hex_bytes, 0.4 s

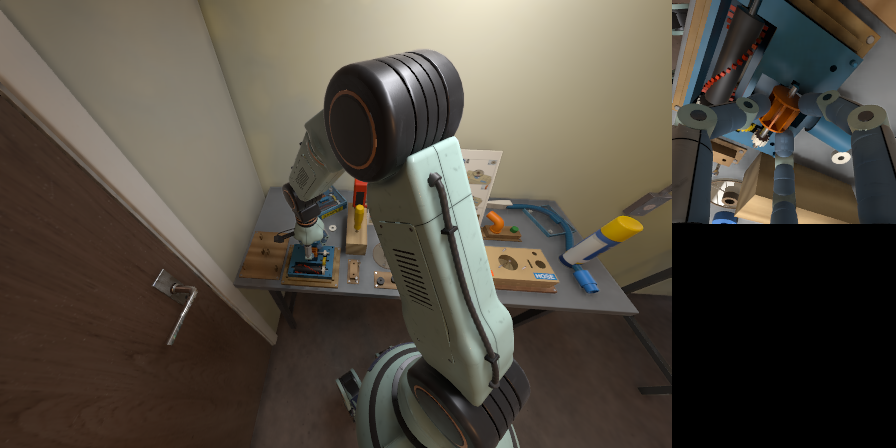R -78 625 398, 1 100 0, 5 0 100, 29, tips 0 -22 146, 19 11 147, -21 12 146. Base. Camera 690, 0 78 63, 100 0 0

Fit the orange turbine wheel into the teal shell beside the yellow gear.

80680185F800800800E5E800800800800800800800800800800800800
